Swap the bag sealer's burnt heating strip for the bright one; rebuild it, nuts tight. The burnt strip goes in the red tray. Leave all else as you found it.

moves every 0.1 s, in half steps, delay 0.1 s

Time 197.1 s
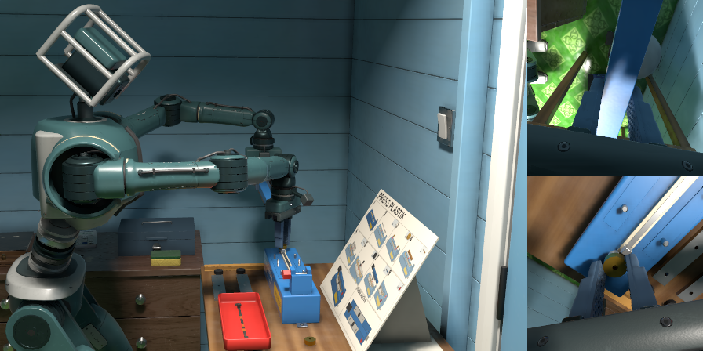C512 R513650709499600500438499421024e480585642 L501631798500600499599500510025e427571807

R500500500500620500500
R500500500500610500500
R500500500500570500500
hold
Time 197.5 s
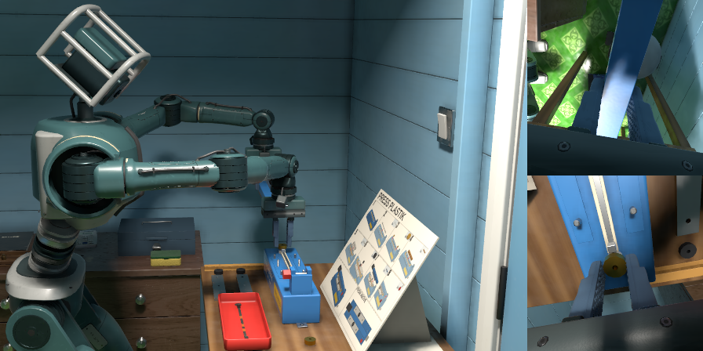C512 R513650709499600500401499486024e480585642 L501631798500600499599500510025e427571807

hold
R500500500500500500500
hold
R500500500500492500510
R500500500500450500500
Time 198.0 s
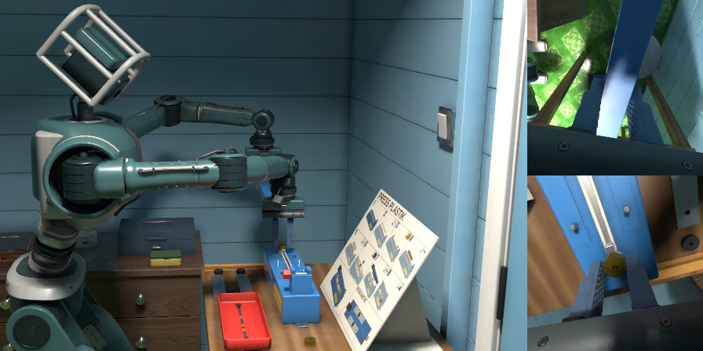C512 R513650709499600500400499496024e480585642 L501631798500600499599500510025e427571807

R500500498500406500500
R500500498500386500500
R500500500500380500500
R500500500500382500500
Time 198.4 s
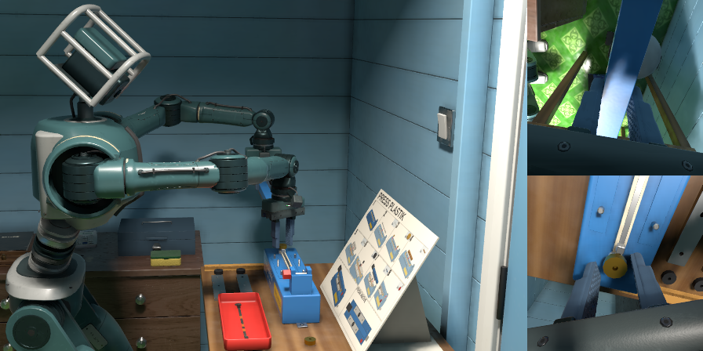C512 R513650709499600500425499433034e480585642 L501631798500600499599500510025e427571807

R500498500500382500500
R500498500500382500500
R500500500500380500500
R500502500500380500500
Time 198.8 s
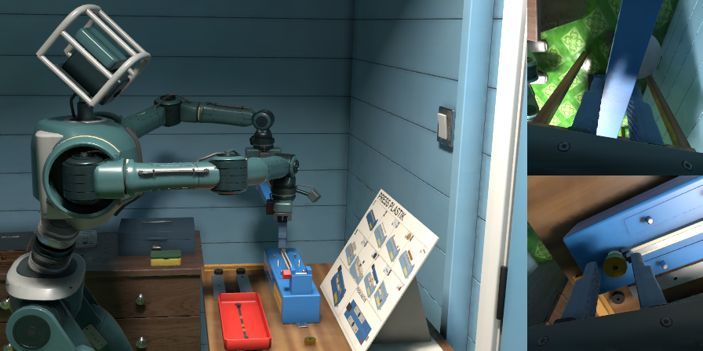C512 R513650709499600500505500400034e480586642 L501631798500600499599500510025e427571807

R500500500500380500500
R500500500500382500500
R498500500500380500500
R498500500500380500500
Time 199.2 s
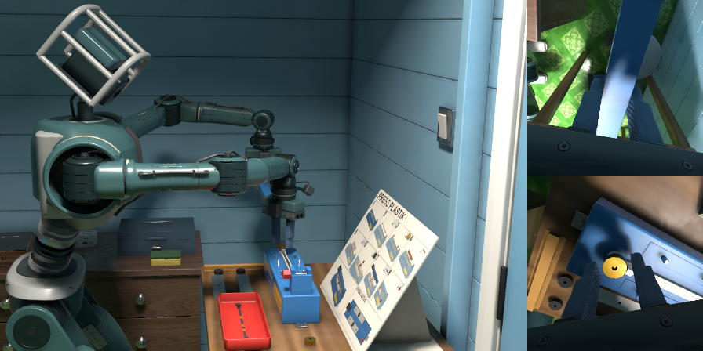C512 R513650709499600500581501441034e480587642 L501631798500600499599500510025e427571807

R500498498500382500500
R500500498500382500500
R500500500500380500500
R500500500500382500500
